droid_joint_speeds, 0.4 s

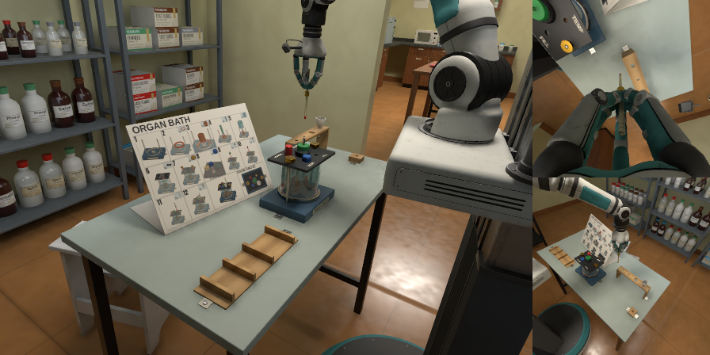R joints 36 24 95 0 61 51, 510 -326 331, 0 -1 -100, 6 -100 1, 2, tips 0 -9 147, 8 -2 147, 4 8 148, -6 7 147, -9 -3 147. Torso joints 771. Base. Camera 117 830 552, 38 -82 -43, -90 -44 5

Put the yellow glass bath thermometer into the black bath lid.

[-0.32, -0.44, 0.65, 0.00, -0.20, 0.38, 1.00, 0.000, 0.000, 0.000, 0.000, 0.000, 0.000, 0.000, 0.000, 0.000, 0.000, 0.000, 0.000, 0.000, 0.000, 0.000, 0.000, 0.000, 0.000, 0.000]
